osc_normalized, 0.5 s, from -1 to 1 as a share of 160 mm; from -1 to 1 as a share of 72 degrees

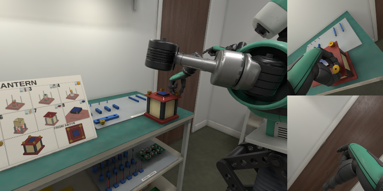R 563 -382 330, 65 0 -76, 76 -1 65, 72, tips 16 -12 123, 15 106 123, 6 44 74, -10 40 66, -21 39 59. L 473 53 155, -1 0 -100, -98 -18 1, 17, tips 15 -30 124, 24 -62 125, 6 -61 125, -10 -40 61, -21 -40 56. Base. Camera -97 763 416, 74 -60 -30, -62 -78 4

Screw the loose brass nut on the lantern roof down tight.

[0.000, 0.000, 0.000, 0.000, 0.000, 0.000, -0.49, 0.000, 0.000, 0.000, 0.000, 0.000, 0.000, 0.000, 0.000, 0.000, 0.000, 0.000, 0.000, 0.000, 0.000, 0.000, 0.002, -0.001, 0.001, -0.003, -0.002, -0.264, 0.97, 0.000, 0.000, 0.000, 0.000, 0.000, 0.000, 0.000, 0.000, 0.000, 0.001, -0.002, -0.018, -0.001, -0.008, -0.014, 0.000, 0.000, 0.000]
